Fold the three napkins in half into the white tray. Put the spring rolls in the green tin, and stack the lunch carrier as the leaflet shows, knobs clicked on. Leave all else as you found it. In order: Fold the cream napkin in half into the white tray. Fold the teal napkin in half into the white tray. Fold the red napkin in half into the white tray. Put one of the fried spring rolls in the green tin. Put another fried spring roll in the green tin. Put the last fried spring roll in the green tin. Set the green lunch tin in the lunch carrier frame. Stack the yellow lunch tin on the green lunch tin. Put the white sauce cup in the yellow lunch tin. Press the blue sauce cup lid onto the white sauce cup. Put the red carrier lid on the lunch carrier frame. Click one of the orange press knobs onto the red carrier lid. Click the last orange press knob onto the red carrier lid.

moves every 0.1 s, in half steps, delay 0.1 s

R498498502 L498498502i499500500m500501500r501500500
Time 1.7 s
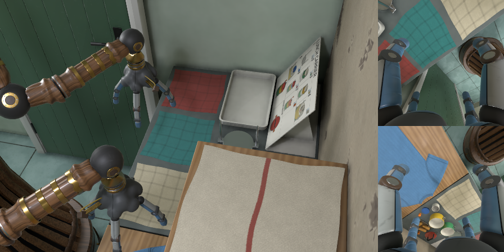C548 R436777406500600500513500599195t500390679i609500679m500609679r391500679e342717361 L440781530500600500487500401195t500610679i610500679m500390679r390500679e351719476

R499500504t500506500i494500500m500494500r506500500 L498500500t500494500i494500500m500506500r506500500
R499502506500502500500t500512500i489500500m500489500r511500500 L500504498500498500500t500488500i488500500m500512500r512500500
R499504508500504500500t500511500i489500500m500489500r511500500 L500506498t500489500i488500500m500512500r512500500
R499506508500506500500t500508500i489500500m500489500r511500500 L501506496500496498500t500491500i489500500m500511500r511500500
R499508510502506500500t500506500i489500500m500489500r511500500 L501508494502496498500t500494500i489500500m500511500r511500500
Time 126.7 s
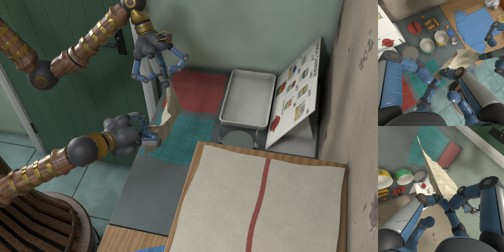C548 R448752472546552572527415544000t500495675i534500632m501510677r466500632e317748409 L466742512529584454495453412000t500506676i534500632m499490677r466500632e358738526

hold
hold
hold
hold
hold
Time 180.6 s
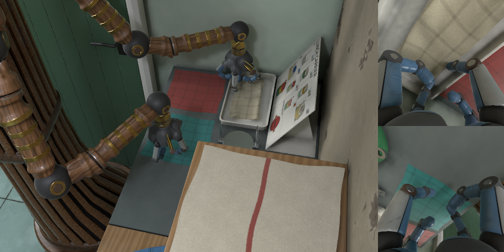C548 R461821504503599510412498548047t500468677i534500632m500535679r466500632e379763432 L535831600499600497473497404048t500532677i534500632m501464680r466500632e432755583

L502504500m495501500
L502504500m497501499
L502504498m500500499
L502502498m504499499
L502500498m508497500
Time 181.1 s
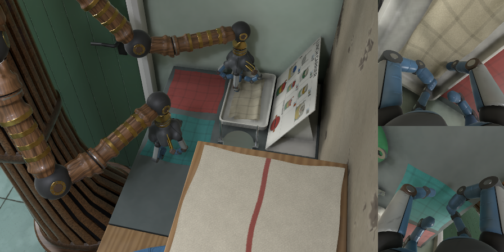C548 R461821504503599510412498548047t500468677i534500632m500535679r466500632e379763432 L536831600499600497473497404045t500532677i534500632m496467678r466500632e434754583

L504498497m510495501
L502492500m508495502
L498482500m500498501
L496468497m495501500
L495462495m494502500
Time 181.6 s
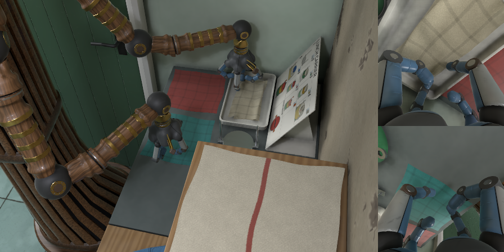C548 R461822504503599510412497548047t500468677i534500632m500535679r466500632e379763432 L537829600499600497473497404049t500532677i534500632m505463679r466500632e435753583

L496476497
L498492498
L498498498
Lm500501500
L496496499
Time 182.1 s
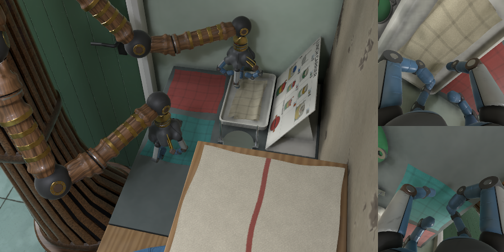C548 R461821504503599510412498548047t500468677i534500632m500535679r466500632e378763432 L537825599499600497473497404047t500532677i534500632m500465679r466500632e434754583

L489490493502496500500
R498500500 L482482488502492500500
L476472483502488500500
R498502498 L469468478502484500500
L464468472504480499500
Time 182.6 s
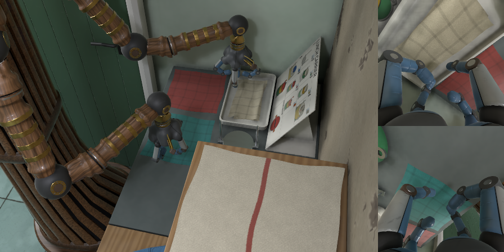C548 R461822505503599510412497548047t500468677i534500632m500535679r466500632e379763432 L533820596500600498480498402047t500532677i534500632m500465679r466500632e430756581

L460472469504478501500
R496502501 L455480466502476502500
L451490464500474500500
R498502500 L448498460498470500500
L446500457498468502500
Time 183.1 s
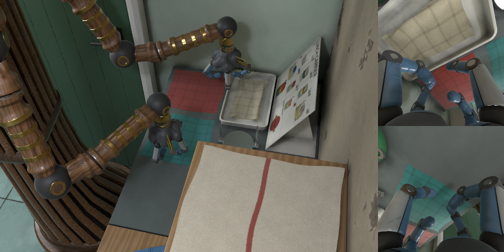C548 R461823504503599510412497548047t500468677i534500632m500535679r466500632e378763432 L521815587501600500503500400047t500532677i534500632m500465679r466500632e419761578

L444500455498466502500
R498500500 L442500455498464502500
L441500453498464502500
R498502500 L441500453498464502500
L442500455496464503500
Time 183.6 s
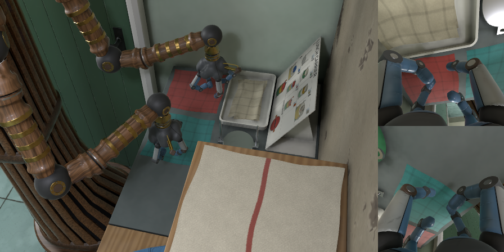C548 R461823504503599510412497548047t500468677i534500632m500535679r466500632e378763432 L506815575501600499537499407047t500532677i534500632m500465679r466500632e405767577

R498502500 L442500457496464503500
R498502500 L444498459496466503500
R498502500 L446500461496468503500
R498502500 L449508464497468504500
R498504500 L451516468497470504500
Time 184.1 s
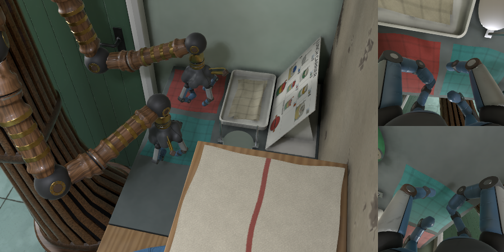C548 R461824504503599510412497548047t500468677i534500632m500535679r466500632e378763432 L490815563500600497565498424047t500532677i534500632m500465679r466500632e392770581

R498506500 L456524472494474503500
R498506500 L459530477494476503500
R498506500 L463532479494480503500
R498506500 L469530482496482503500
R500504500 L474524487496486503500
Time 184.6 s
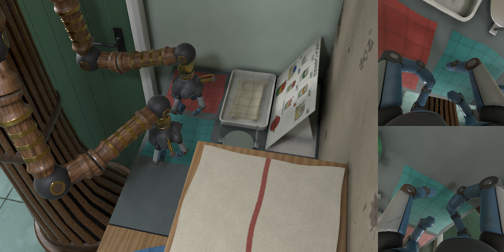C548 R461826504503599510412497548047t500468677i534500632m500535679r466500632e378763432 L479823556498600493581497442047t500532677i534500632m500465679r466500632e382772587

R500502500 L481516490496490503500
L489508495498494500500
hold
hold
R498502500 L498502500500500502500
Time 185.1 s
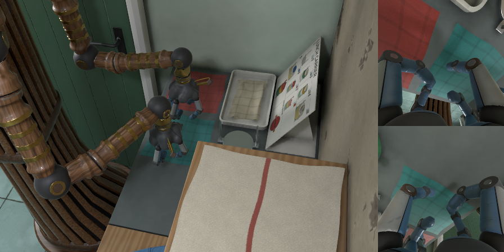C548 R461826504503599510412497548047t500468677i534500632m500535679r466500632e378763432 L476826554498600492585497448047t500532677i534500632m500465679r466500632e379772589

R498506502500498498500 L496508499
R498512502 L496512497503498504500
R496516503500498498500 L496516497503498506500
R496518503 L498518498
R498518500 L498518500
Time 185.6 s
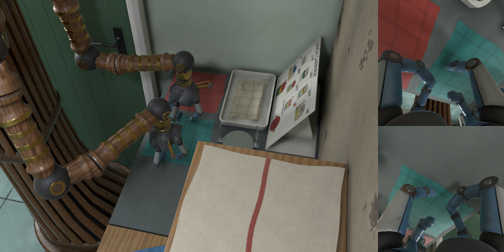C548 R461830505504599510411499546047t500468677i534500632m500535679r466500632e378763431 L476830553494600493586501449047t500532677i534500632m500465679r466500632e380772588

R498514500 L496514501
R498508500e497504506 L496508501
R498504500 L498504500
hold
Lm499499500
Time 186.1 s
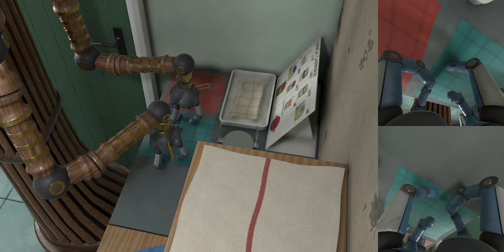C548 R461832505504599510411499546046t500468677i534500632m500534678r466500632e378763432 L475832553494600493586501449046t500532677i534500632m500466679r466500632e380772588

Rm500502501 Lm499498501
Lt500489500m499504501
Rm500503502 Lt500487500m499507501
Lt500486498
Lt500496499m499507501
Rm500504502 L500504500t500502500m499507500
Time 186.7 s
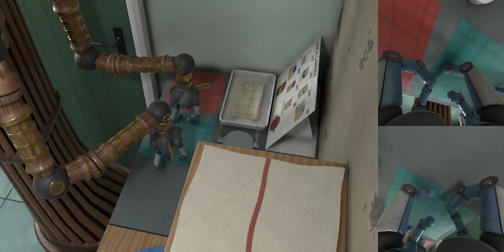C548 R461832505504599510411498546047t500468677i534500632m500534679r466500632e378763432 L475832553494600494586502449030t500518676i534500632m500468680r466500632e380772588

Lt500504501m499507500
Rm501505502 Lt500503500m499509499
Lm500511497
Rm501506501 Lt500501500m500514495
Lm500515493
Lm500514493
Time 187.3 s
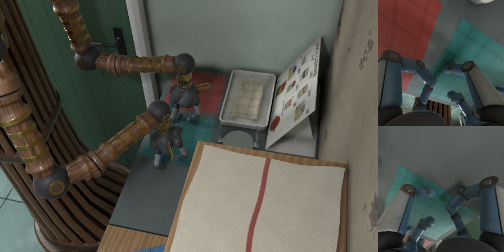C548 R461832505504599510411498546047t500468677i534500632m500535679r466500632e378763432 L475832554493600494586502449029t500522677i534500632m500473681r466500632e381772588

Rt500501499 Lm501505496
Rt500503496m501504502 Lt500499499m500495502
Rt500502498m501503503 Lm500491504
Rm501501502 Lt500501500m500492504
Rt500512497m500493501 Lm500495502
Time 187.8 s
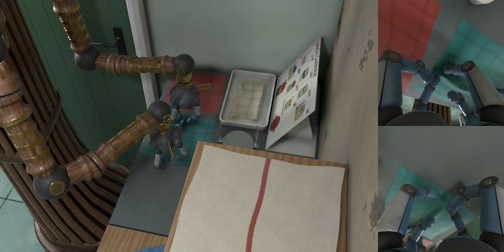C548 R461832505504599510411498546045t500471674i534500632m500535679r466500632e378763432 L475833553494600493586501449020t500520676i534500632m500480677r466500632e380772588

Rm500493501 Lt500501501m500493503
Rt500509498m500493501 Lt500501501m500491504
Rm500493500 Lm500489505
Rt500499502m499492500 Lm500488505
Rt500498502m499491499 Lm500487505
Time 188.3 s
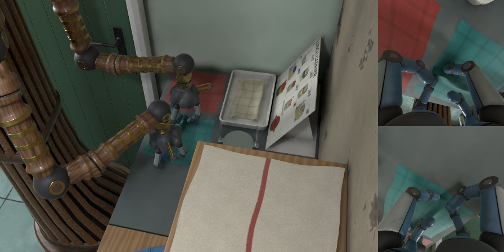C548 R460832505503599511411498546030t500482672i534500632m500531681r466500632e378763432 L476832553495600493586501449026t500522677i534500632m500476679r466500632e380772588

Rt500498503m498489497
Rm498485494
Rt500502498m498485493 Lm500489504
Rm499489494 Lm500490503
Rt500501498m501499498 Lm500492503
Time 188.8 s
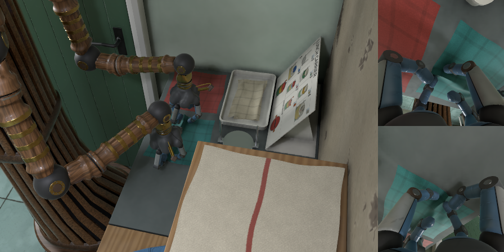C548 R461833505503599510411498546019t500481675i534500632m498519677r466500632e378764432 L476832553495600493586501449029t500522677i534500632m500474679r466500632e380772588

Rm501506502 Lm501494502
Rt500499501m501509504 Lm501496502
Rt500498502 Lm501497502
Rt500498503m501504502 L498502500500500502500m501499502
R500498500503500504500t500499502m501507503 L500502500503500504500m501499502
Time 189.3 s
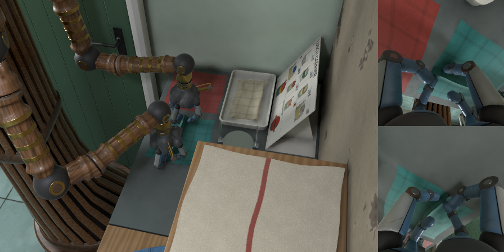C548 R461833505504599510411499546021t500481674i534500632m499521677r466500632e378763432 L476832553495600493586501449028t500522677i534500632m500474679r466500632e380772588

R502498500503500508500t500502498m502509504 L502502500505500505500m501500501
R502500500503500510500m502509503 L502502500505500507500m501501500
R500500500505500509500t500501498 L504502499505500509500
R500500500505500507500m501505502 L504500499505500509500m501502498
R500500500505500505500t500499501m500500501 L502498500505500505500t500498498m500501499
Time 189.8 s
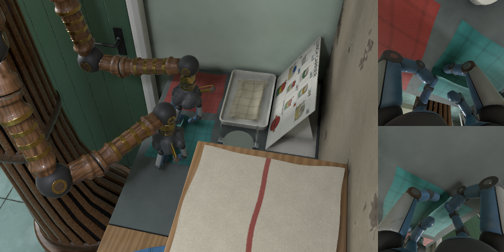C548 R461832505497599513412491546027t500482673i534500632m501529680r466500632e379764434 L476832553488599497586509449027t500522676i534500632m501475680r466500632e385771584

R500498500503500504500t500498502m498495499 Lt500496497
Rt500498503m497491497 Lm499499500
Rt500499501m498493497 Lt500501501
R498500500t500502498m500498499
Rm501502500 Lt500500499
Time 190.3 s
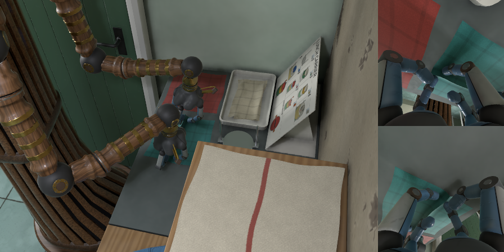C548 R461832505494599515412487546024t500479676i534500632m499523679r466500632e380764434 L477832553486599499585512449023t500518674i534500632m500476679r466500632e387771583

L498500500
L500502500
R498500500t500499501
Rt500498502 Lt500501501
Rt500497503 Lt500502502
Lt500503503
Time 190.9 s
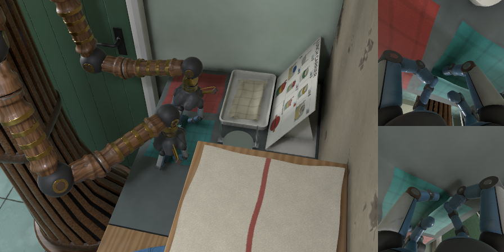C548 R462832505494599515412488546024t500481674i534500632m500524679r466500632e380764434 L477832553486599499585512449023t500518673i534500632m500475679r466500632e387771583

Rt500498502 L498500500500500502500t500501501
R500502498500500502500t500498501 L498500500503500504500t500498498
Rt500499499 L500502500503502506500t500498497
R500502500501500504500t500499498 L502502500503502508500t500498497
R498502500503500504500t500499498 L500502500505502507500t500499499
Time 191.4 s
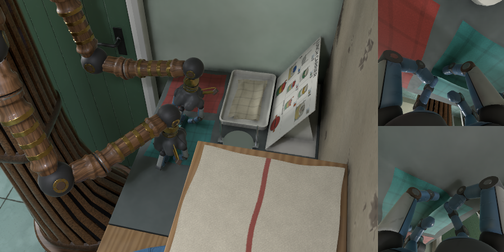C548 R462832504493599516412487546024t500481675i534500632m500525679r466500632e381764434 L477833553483599500585514449023t500519673i534500632m500475679r466500632e389771581

Rt500501497 L500500500t500500501
Rt500503497 L498500500502500502500t500502503
Rt500503499 Lt500503504
Rt500501501 Lt500503503
R498500500 L496502503t500500499
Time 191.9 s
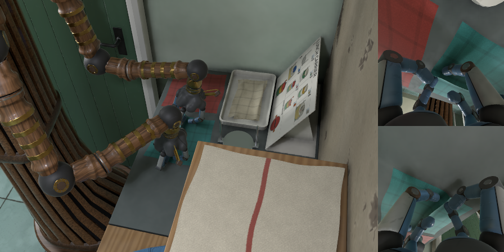C548 R462833504492598517413485546022t500483671i534500632m500525679r466500632e381764435 L477833553480598503584519449022t500517673i534500632m500475679r466500632e391770579

Rt500499502 L494502503
R496498501t500498503 L494502503
Rt500497503 L494500503t500501501
R496500501t500496503 L494500503t500502502
Rt500496503 Lt500502502
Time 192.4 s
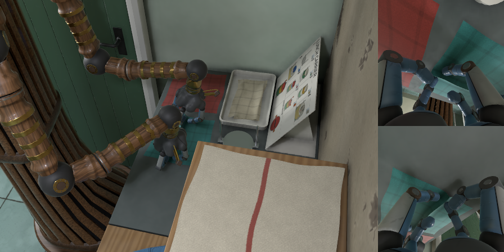C548 R461833505492598517413485546023t500482674i534500632m500525679r466500632e381764435 L477833553480598503584519449022t500518673i534500632m500475679r466500632e391770579

R494502503t500495503 L494502501t500503503
Rt500495503 L492502503t500504503
R492502503t500495502 L490502503t500505504
L490504503
R492504501t500497500 L488506502
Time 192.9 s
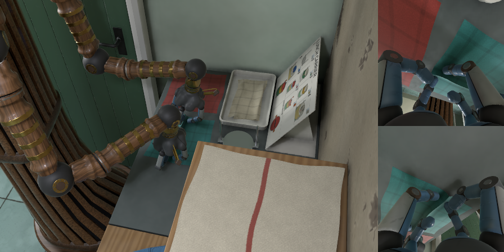C548 R461832505492598517412485546025t500480675i534500632m500525679r466500632e380764434 L476832553480598503584518449024t500520675i534500632m500475679r466500632e390770580

R492504501500500502500t500499499 L488508502t500502501
R492504503t500502499 L486508504t500501500
R492502503t500506497 L484508504t500499499
Rt500509494 Lt500497498
Rt500504497 Lt500496497
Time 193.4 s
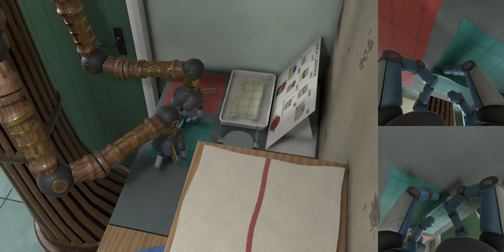C548 R460833505491598517412485546024t500481673i534500632m500525679r466500632e380764434 L475832554480598503584518449025t500520674i534500632m500475679r466500632e388771581

R496500501t500499501 Lt500496497
Rt500496503 Lt500498498
Rt500496503 Lt500493500
Rt500497503 Lt500490501m500507500
Rt500497503 Lt500491501
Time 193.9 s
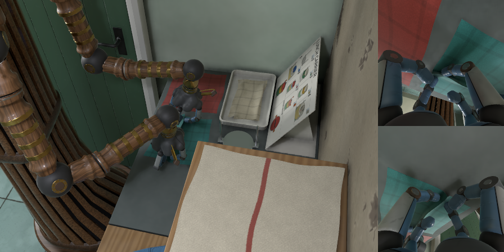C548 R459833505491598517413484546023t500482672i534500632m500524679r466500632e379764434 L474833554479598503584519449019t500514671i534500632m500476678r466500632e388771581

Rt500498502 Lt500489499
Rt500501499 Lt500491498m501507500
Lt500494499m501508499
Lt500498501m501508498
Rt500499500 L500504500t500500501
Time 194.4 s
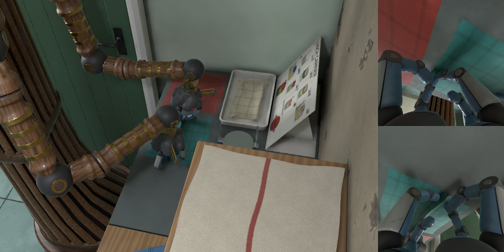C548 R459833505491598517413484546023t500482673i534500632m500524679r466500632e380764434 L474833554479598503584520449000t500499671i534500632m500479681r466500632e389771581

Rt500498501
Rt500498502
Rt500497503
hold
Rt500500499
Rt500507499m500493500
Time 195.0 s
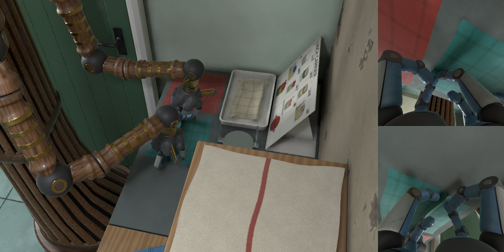C548 R459833505491598517413484546023t500482674i534500632m500524679r466500632e380764434 L473833554479598503584520449000t500499672i534500632m500479681r466500632e389771581

Rt500512499
Rt500511500m500493500
Rt500512498m500492499
Rt500510498m500491498
Rm500490497
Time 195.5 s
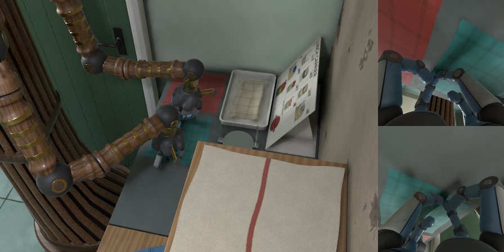C548 R459832505491598517413484546004t500497672i534500632m500520680r466500632e380764434 L473833554479598503584520449000t500499672i534500632m500479681r466500632e389771581

Rt500502500
hold
hold
Rt500501499
hold
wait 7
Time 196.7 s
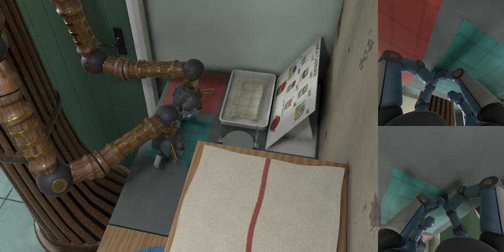C548 R459832506490598517413483546000t500501672i534500632m500518681r466500632e380764435 L473833554479598503584520449000t500499672i534500632m500479681r466500632e389771581

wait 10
R502500498 L500500500497500496500
R502496500497500496500 L500496498
R500488502497502494500e494502503 L496488499497502494500
R496482503e492502503 L494482501497502494500m501505498
R494478503497502496500 L494478503497502494500
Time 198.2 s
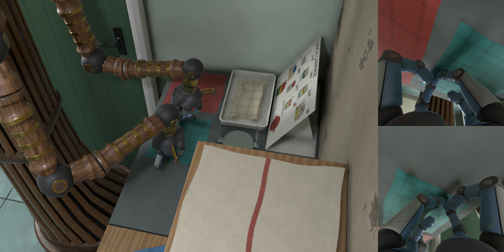C548 R460832505492598516413486547000t500501672i534500632m500517680r466500632e379764435 L474832554481598502584518448000t500499672i534500632m500482680r466500632e387771582

R496480503497502494500 L494478501497502494500
R498480502497502494500 L496480501497502494500
R498482502497502496500 L498482498497500494500
R499486504498502498500 L498486498
R498490502 L496490501500500498500
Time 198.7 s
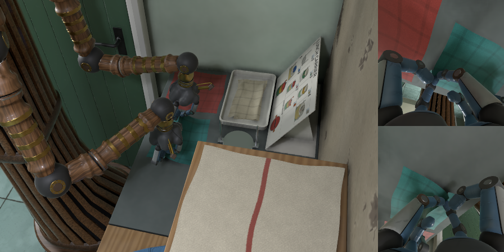C548 R459826506497599514413490549000t500501672i534500632m500517680r466500632e378764434 L473826554486599500584512447000t500500672i534500632m500482681r466500632e384771585

L496494501500502498500
R496498501500500498500
Lt500499499
hold
hold
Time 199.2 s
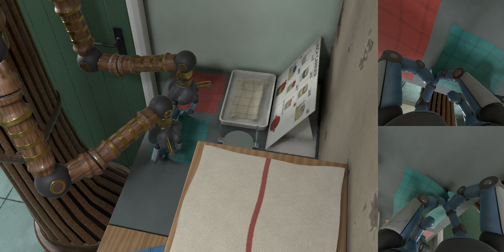C548 R459825506498599513413492549000t500501672i534500632m500517680r466500632e378764433 L473825554488599500584510446000t500500672i534500632m500482681r466500632e383771585

hold
hold
R498498502
hold
hold
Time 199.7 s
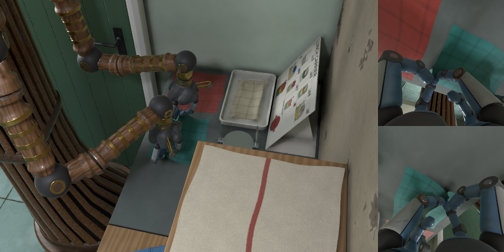C548 R459825506498599514413491549000t500501672i534500632m500517680r466500632e378764434 L473825554488599500584510446000t500500672i534500632m501482680r466500632e383771585

hold
hold
hold
hold
hold
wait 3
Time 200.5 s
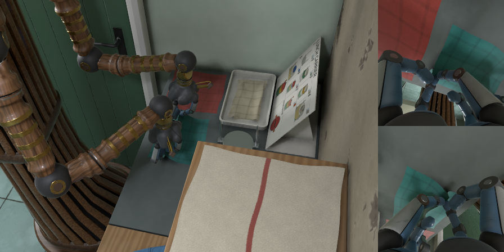C548 R459825506498599514413491549000t500500672i534500632m500517680r466500632e378764434 L473825554488599500584510446000t500500672i534500632m501482680r466500632e383771585

hold
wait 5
R498492500 L500492502500500498500
R498486500498500498500 L500486502497500494500
R500480500497502496500 L498480500497500492500
R500476500497502494500 L498474500497500492500
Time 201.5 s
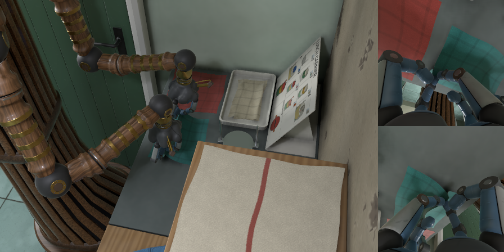C548 R459823506498599513413492549000t500500672i534500632m500517680r466500632e379764433 L473823554489599499584508446000t500500672i534500632m501482680r466500632e383772586

R500470498497500494500e500500502 L500468500495502491500
R502466498497500494500 L500466502494502489500
R502462500497502492500 L500464502496500488500
R502462500497502492500 L502462502496500488500
R502460500497500492500 L502460502497502490500
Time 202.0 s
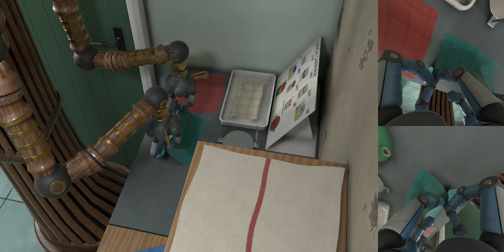C548 R460815506504599510414498551000t500500672i534500632m500517680r466500632e379763432 L474815554499600495584498445000t500500672i534500632m501482680r466500632e379772589

R502458500497500492500e506500503 L500458502497502490500
R503458504497500492500 L503458504499502490500
R503458506497500492500 L503458508499500492500
R503460508497500492500 L503460510499500492500
R503462508497500494500 L503462510499502492500
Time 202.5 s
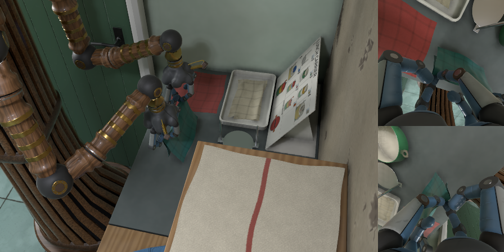C548 R462804506512599508414506551000t500500672i534500632m500517680r466500632e381763432 L475803554508599493582489444000t500500672i534500632m501482680r466500632e377772590

R503464510497500494500 L503464510499502494500
R503466510499500494500e510502513 L503466510499500494500
R502470512499500494500 L503470510
R501474510499500494500 L501474510499500496500
R501480508 L501480506
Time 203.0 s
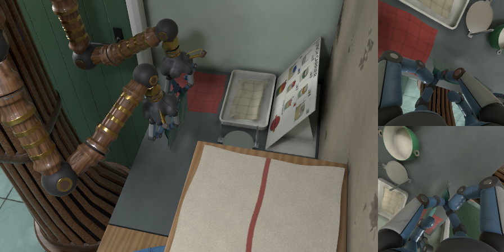C548 R463794509517598506415512551000t500500672i534500632m500517680r466500632e384763435 L477794557514599492581484444000t500500672i534500632m501482681r466500632e378772590

R501484506500500498500 L501484504502500498500
R499492504500500498500
hold
hold
R498498500 L498498502
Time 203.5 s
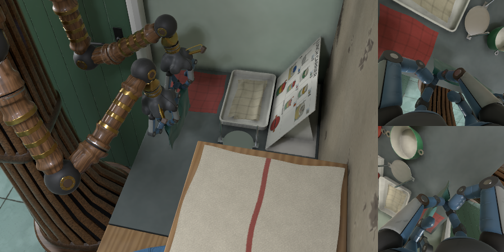C548 R464791510519598506415514551000t500500672i534500632m500517680r466500632e385763435 L478791558516598492581482444000t500500672i534500632m501482681r466500632e379772589

hold
hold
hold
hold
hold
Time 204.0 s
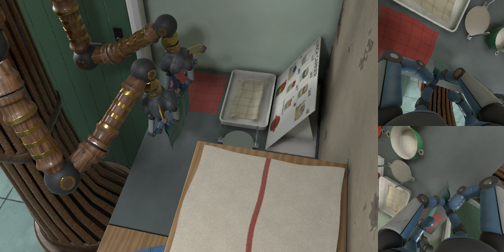C548 R464791510519598506415514551000t500500672i534500632m500517680r466500632e385763435 L478791558516598493581483444000t500500672i534500632m501482681r466500632e379772589

hold
hold
hold
hold
hold
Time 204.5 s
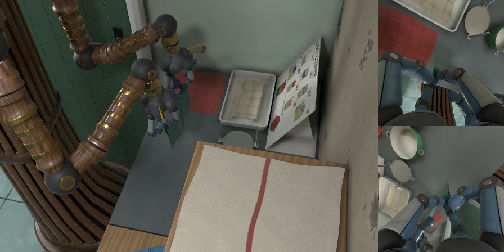C548 R464791510519598506415514551000t500500672i534500632m500517680r466500632e385763435 L478791558516598493581483444000t500499672i534500632m501482681r466500632e379772589

hold
hold
hold
hold
hold
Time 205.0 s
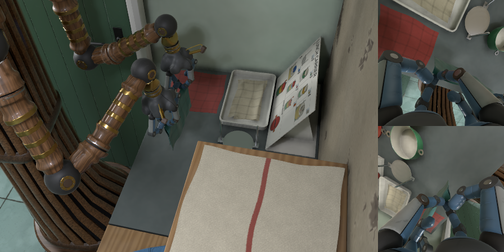C548 R464791510519598506415514551000t500500672i534500632m500517680r466500632e385763435 L478791558516598493581483444000t500499672i534500632m501482681r466500632e379772589

hold
hold
hold
hold
hold
hold
hold
hold
hold
hold
hold
Lm499505498
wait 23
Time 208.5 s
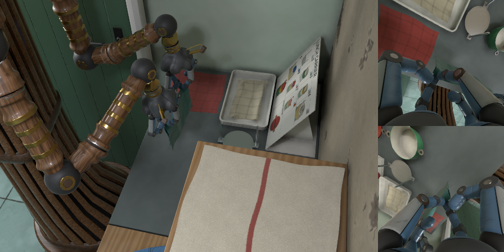C548 R464791510519598506415514551000t500500672i534500632m500517680r466500632e385763435 L478791558516598493581483444000t500499671i534500632m501483681r466500632e379772589

hold
hold
hold
hold
hold
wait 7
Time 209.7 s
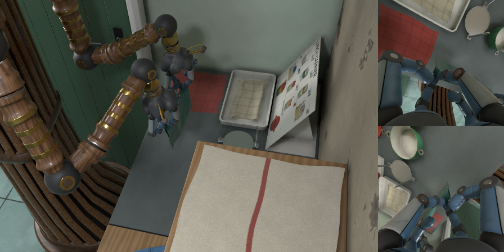C548 R464791510519598506415514551000t500500672i534500632m500517680r466500632e385763435 L478791558516598493581483444000t500499671i534500632m501482681r466500632e379772589

hold
hold
hold
hold
hold
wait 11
